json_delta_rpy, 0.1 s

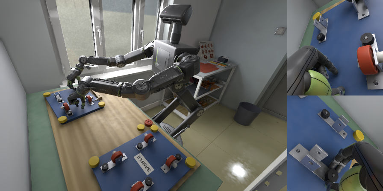R 682 -262 44, 0 0 -100, 88 48 -1, 23, tips 16 28 124, 23 65 125, 6 65 125, -10 40 66, -22 39 59. L 656 -2 41, 1 -1 -100, -71 70 -1, 15, tips 14 -26 125, 15 -67 126, 6 -43 74, -9 -40 66, -21 -39 59. Base. Camera 577 765 565, -37 -77 -52, -92 39 8

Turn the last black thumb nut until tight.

{"right": {"position": {"x": -0.6, "y": -0.7, "z": 0.2}, "rotation": {"roll": -0.1, "pitch": 0.1, "yaw": 0.5}, "grip": 0.02, "thumb": {"thumb_x": 2.7, "thumb_y": 11.8, "thumb_z": -7.1}, "index": {"index_x": -1.2, "index_y": -5.6, "index_z": -3.0}, "middle": {"middle_x": -1.0, "middle_y": -4.9, "middle_z": -3.5}}}
